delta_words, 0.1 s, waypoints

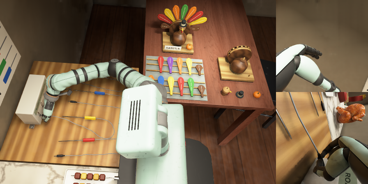R -402 1033 485, -49 87 2, -3 0 -100, 2, tips 15 28 90, 15 47 91, 6 38 54. L -307 625 70, -63 33 70, 77 30 56, 81, tips 13 10 103, 18 -89 104, 3 -89 105. Base. Camera 1069, 4 85 53, 100 -5 0

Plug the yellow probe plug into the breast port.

R left 4 away 1 cw 1 close 2t501515492i503486491m500500500 L right 0 tipaway 0 B500500500
